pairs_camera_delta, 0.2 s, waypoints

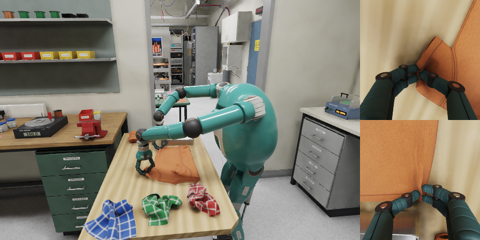R -142 198 1465, 2 95 32, -99 5 -9, 3, tips 0 -8 140, 12 12 143, -12 11 143. L -196 299 1169, 2 94 33, 95 -12 30, 1, tips 0 8 140, 12 -11 142, -12 -10 143. Base. Camera 668, -2 -95 -32

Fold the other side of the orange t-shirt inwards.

R: position x=+2 y=-1 z=+0 rotation rx=-0.1 ry=+0.0 rz=+0.2 grip=-3 thumb thumb_x=+0 thumb_y=+14 thumb_z=-6 index index_x=+0 index_y=-13 index_z=-4 middle middle_x=+0 middle_y=-13 middle_z=-4 | L: position x=+2 y=+0 z=+1 grip=-1 thumb thumb_x=+0 thumb_y=-13 thumb_z=-6 index index_x=+0 index_y=+12 index_z=-5 middle middle_x=+0 middle_y=+12 middle_z=-4 | base forward=+0 left=+0 turn_left=+0.0
